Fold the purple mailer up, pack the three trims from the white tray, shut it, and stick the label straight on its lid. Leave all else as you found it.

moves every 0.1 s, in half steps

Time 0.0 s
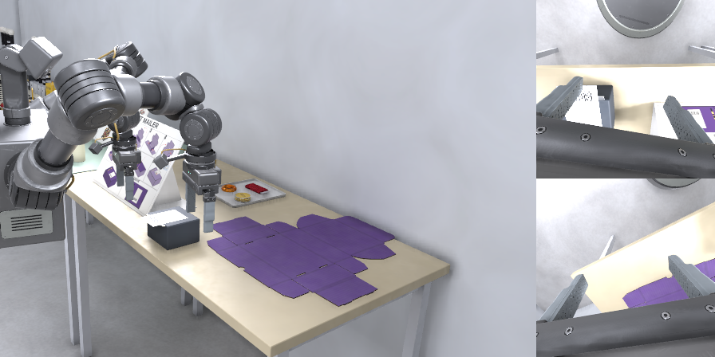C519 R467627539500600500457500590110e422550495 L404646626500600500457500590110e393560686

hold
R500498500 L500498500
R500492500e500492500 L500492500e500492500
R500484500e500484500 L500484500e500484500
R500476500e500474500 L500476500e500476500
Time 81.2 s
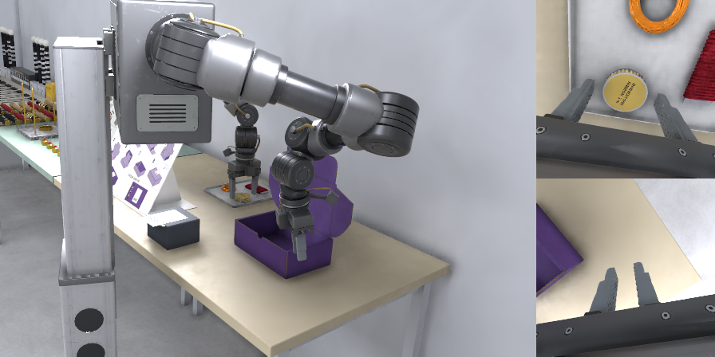C519 R526647543515598509523505403023e557556498 L487677711500600499581501559082e447561705

hold
hold
L500500500
L500500500502500500471
hold
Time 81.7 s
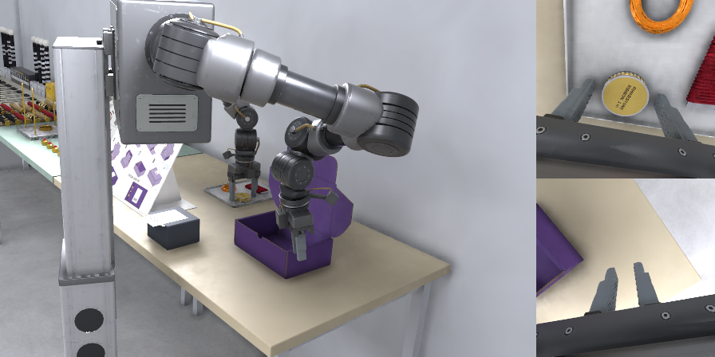C519 R526647543516598509523505403023e557556498 L487678712500600500581500559082e447562705

hold
hold
hold
hold
L500492500
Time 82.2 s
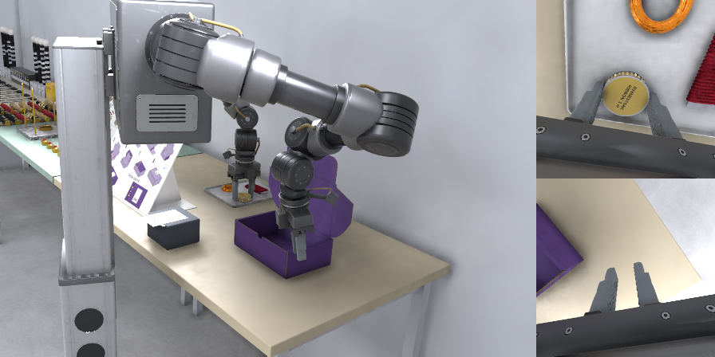C519 R526647543516598509523505403023e557556498 L487678711500600500581500559057e447562705

L500480500
L500454500
L500426500
L500426498
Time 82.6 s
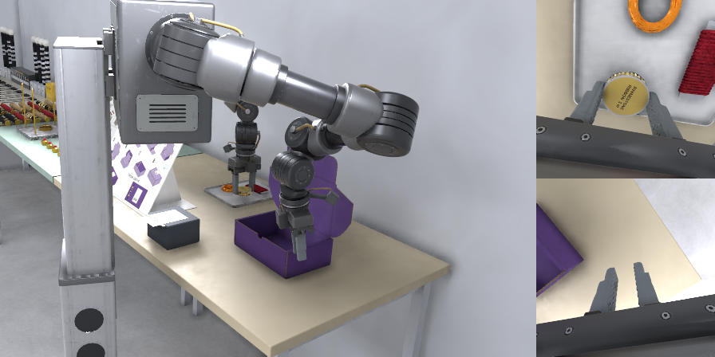C519 R526647543515598509523505403023e557556498 L488670711500600500581500559057e444557707

L500458498
hold
hold
hold
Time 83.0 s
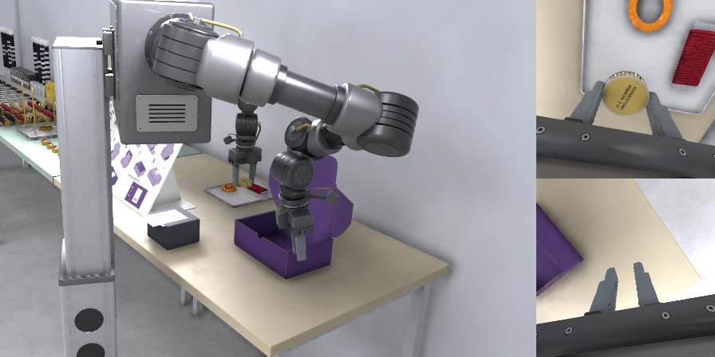C519 R526647543515598509523505403023e557556498 L488665711500600500581500559057e442554708

hold
hold
L501472449500500500507e495482505
L505446399e492472508
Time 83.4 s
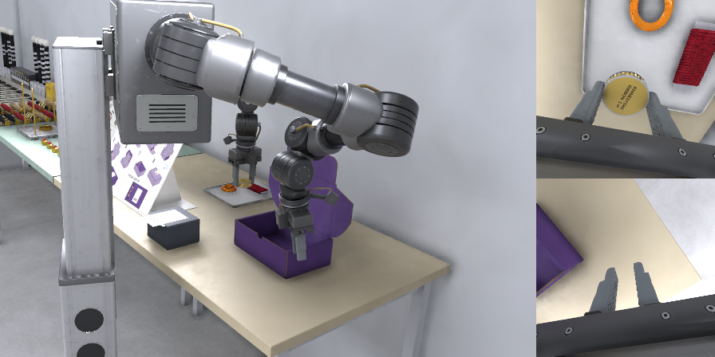C519 R526647543516598509523505403023e557556498 L488663709500600500581500559057e442553709

L508428368e498470508
L506428368
L508428368
L508430368
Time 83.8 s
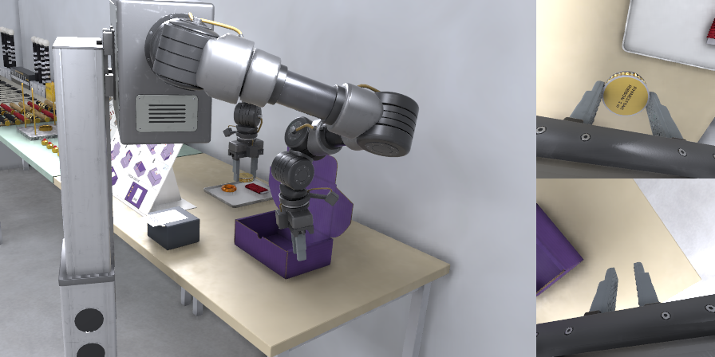C519 R526647543516598509523505403023e557556498 L489649683500600501581500559057e444549709

L508430368498500500500
L510430367e598478477
L515436364e636456462
L523448364e666440440
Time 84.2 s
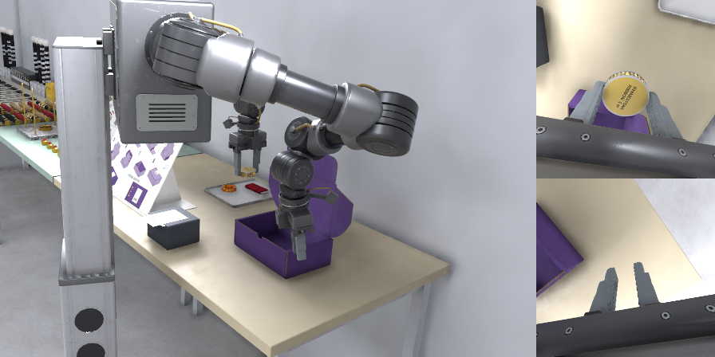C519 R526647543516598509523505403023e556556498 L491636657501600500581499559057e462545705

L541480368e672458412
L562510373e657494397
L573532377e633524387
L578540383
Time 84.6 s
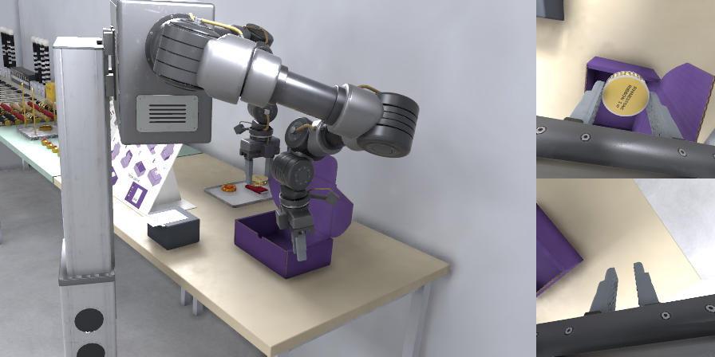C519 R526647543515598509523505403023e556556498 L502636631500600500581500559057e493542686

L578544383
L578544383
L579544381
L578542385e557530380
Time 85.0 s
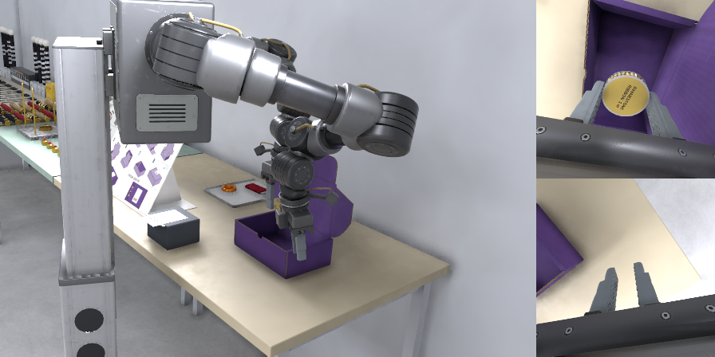C519 R526647543516598509523505403023e556556498 L517645608500600500581500559057e509551662

L565534406
L549524431
L525514465500498500500
hold
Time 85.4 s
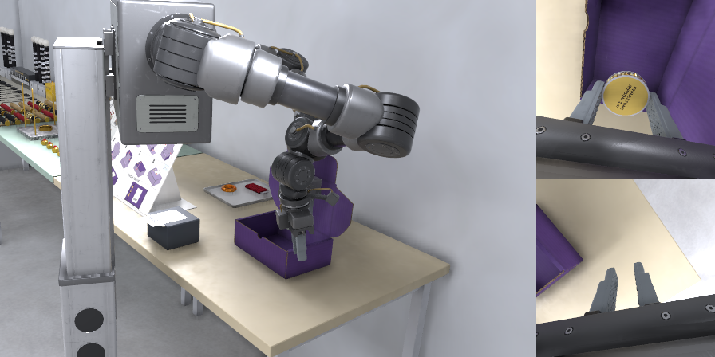C519 R526647543515598509523505403023e557556498 L527650593500600500580500560057e515554646

hold
L500498502
hold
hold
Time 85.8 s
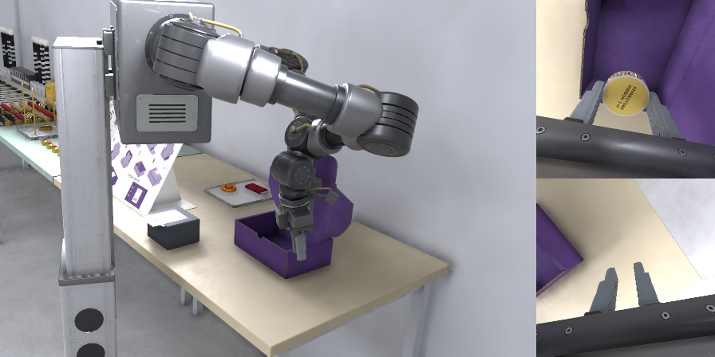C519 R526647543516598509523505403023e557556498 L528650593500600500580500560057e515554646

L502516500
L503534503
L501554502
L500566500
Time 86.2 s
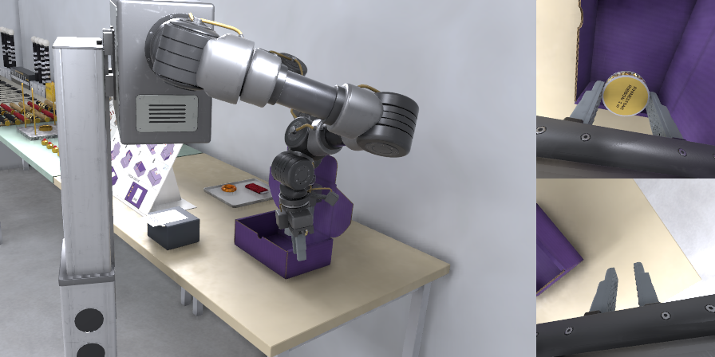C519 R526647543516598509523505403023e556556498 L528656593500600500580500560057e514558645

L500582500
L500586500
L500576500e486544482
L500558500e489532485
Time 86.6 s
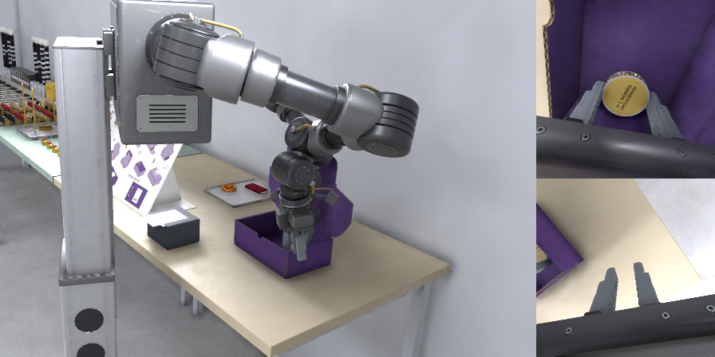C519 R526647543516598509523505403023e557556498 L528672593499600500580500560057e511569641

L500536500e492520490
L498522500500500500510e493514494
L500510500e499504498
hold
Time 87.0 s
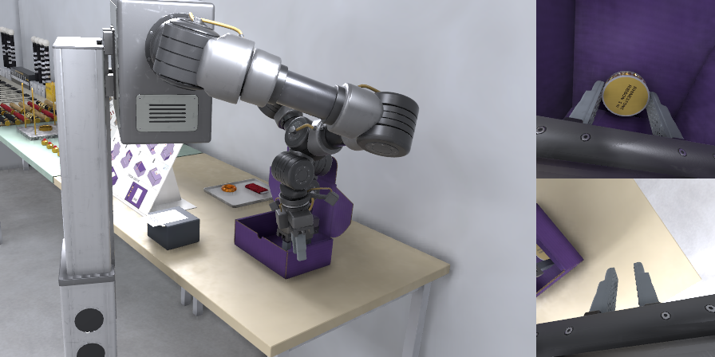C519 R526647543516598509523505403023e556556498 L528678593500600500580500560064e510572639

hold
hold
hold
L500460500
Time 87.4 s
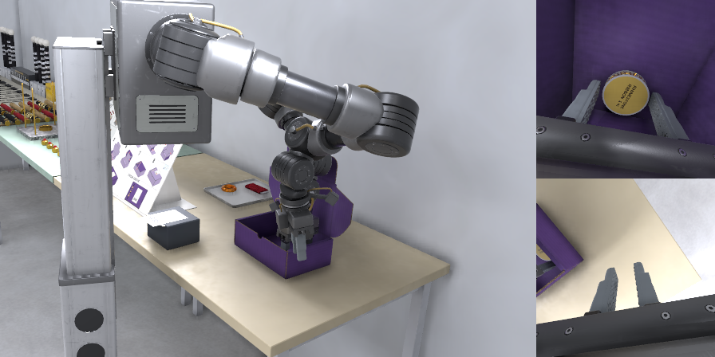C519 R526647543516598509523505403023e557556498 L528677593499600500580500560067e510572639

L500420500
L502390500
L494388509500500500500e519424533
L468416548
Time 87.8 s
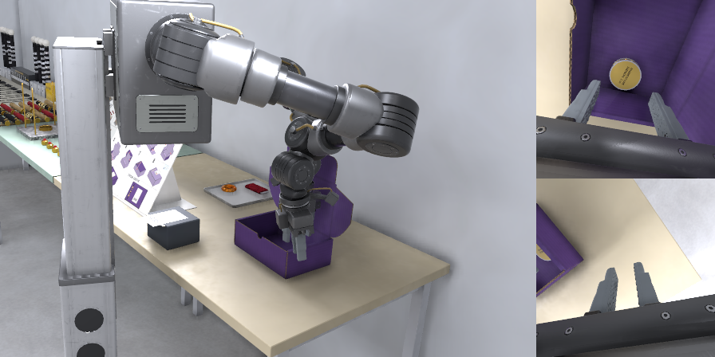C519 R526647543515598509523505403023e557556498 L528657594500600500580500560067e514561645

L437456594
L416482622
L415486630
L415486626e422480624
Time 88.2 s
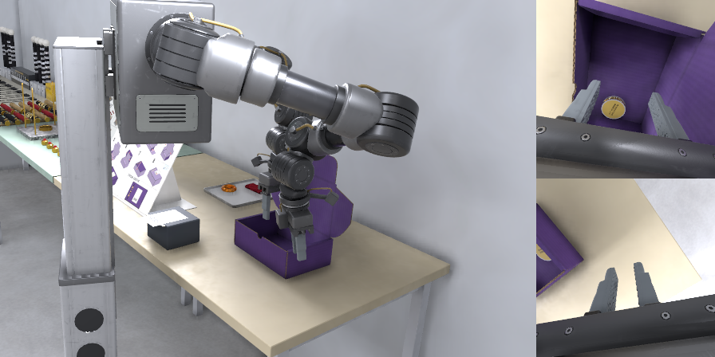C519 R526647543515598509523505403023e556556498 L512652618500600500580500560067e505556668

L416484624500500500509e411474621
L417484618e400472614
L416486622e382474610
L418486625e370470601
